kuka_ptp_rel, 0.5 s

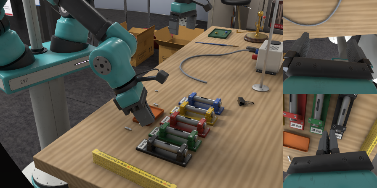R joints -9 56 79 -18 23 -19, 817 -117 79, 41 26 -87, 62 -78 6, 5. L joints 1 24 111 -28 48 19, 563 340 182, 0 0 -100, 0 -100 0, 94. Camera 1302 -602 517, -64 61 -47, 70 72 -1

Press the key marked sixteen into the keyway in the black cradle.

R: PTP_REL {A1 -0.42, A2 5.82, A3 -7.33, A4 -27.02, A5 1.79, A6 41.97}
R: GRIP(0.0)
